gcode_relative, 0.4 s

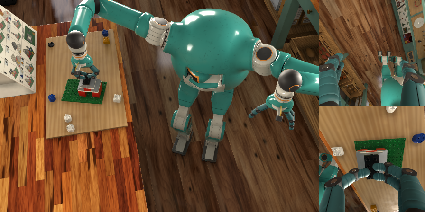R 299 -502 924, 0 0 -100, 17 -99 0, 6, tips 0 -13 130, 12 10 131, -12 10 131. L 371 296 1032, 1 0 -100, 0 -100 0, 126, tips 0 75 145, 12 -74 147, -12 -74 147. Base. Camera 1152 112 2158, -53 -17 -83, -29 96 -1

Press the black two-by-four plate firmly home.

T1 G91 G1 X-0.2 Y0.0 Z-12.3 A0.0 B0.0 C0.0 S3.4
T1 M100 (thumb) 0.0 0.0 -0.9
T1 M100 (index) 0.0 -0.7 -1.0
T1 M100 (middle) 0.0 -0.8 -0.1
